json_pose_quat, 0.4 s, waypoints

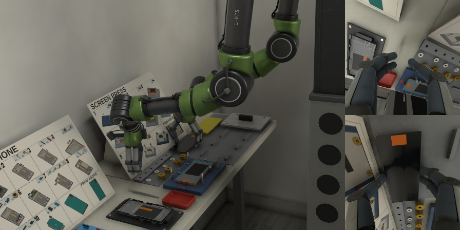R 481 -161 822, 0 0 -100, -100 0 0, 69, tips 0 -43 145, 12 43 147, -12 43 147. L 465 207 893, 0 0 -100, 31 -95 0, 23, tips 0 21 146, 12 -20 147, -12 -20 147. Base. Camera -354 1346 1599, 47 -80 -36, -87 -48 -8
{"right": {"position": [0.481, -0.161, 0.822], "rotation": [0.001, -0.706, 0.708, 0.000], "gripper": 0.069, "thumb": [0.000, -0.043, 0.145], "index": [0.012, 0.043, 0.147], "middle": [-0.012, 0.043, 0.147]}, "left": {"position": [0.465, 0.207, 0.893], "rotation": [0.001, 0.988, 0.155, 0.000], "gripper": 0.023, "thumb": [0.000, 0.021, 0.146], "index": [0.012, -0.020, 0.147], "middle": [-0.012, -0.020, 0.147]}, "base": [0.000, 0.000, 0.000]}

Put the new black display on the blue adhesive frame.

{"right": {"position": [0.477, -0.155, 0.854], "rotation": [-0.005, -0.676, 0.736, 0.003], "gripper": 0.054, "thumb": [0.000, -0.040, 0.145], "index": [0.012, 0.042, 0.147], "middle": [-0.012, 0.041, 0.147]}, "left": {"thumb": [0.000, 0.020, 0.146], "index": [0.012, -0.019, 0.147]}}
